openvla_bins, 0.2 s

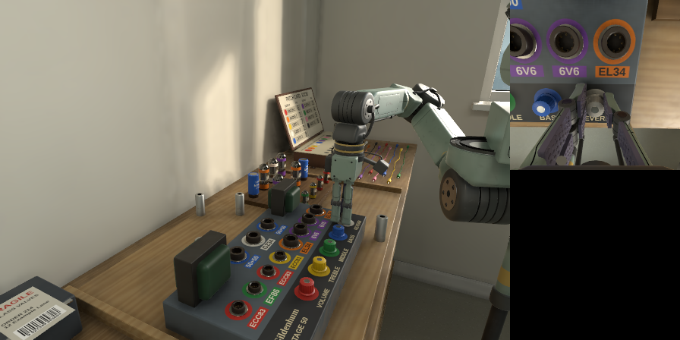R 207 101 750, 0 95 32, 47 -28 84, 22. Base. Camera 432, -1 -95 -32

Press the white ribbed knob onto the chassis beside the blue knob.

128 128 128 127 128 129 73 128 128 128
